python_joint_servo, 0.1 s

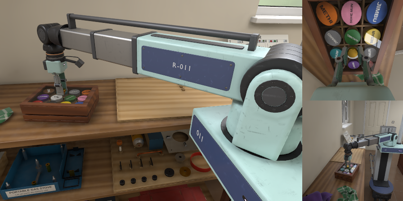R joints 48 89 137 137 0 -89 -34, 541 -543 99, 0 1 -100, 24 97 1, 27. Torso joints 675. Base. Camera 378 285 487, -23 -84 -49, -97 24 4
arm.servo_j([0.838, 1.546, 0.137, 0.137, 0.008, -1.554, -0.599])
arm.gripper.move(0.027)
torso.move(0.675)
base.move(0.000, 0.000, 0.000)

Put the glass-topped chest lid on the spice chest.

arm.servo_j([0.838, 1.539, 0.136, 0.136, 0.007, -1.547, -0.599])
arm.gripper.move(0.000)
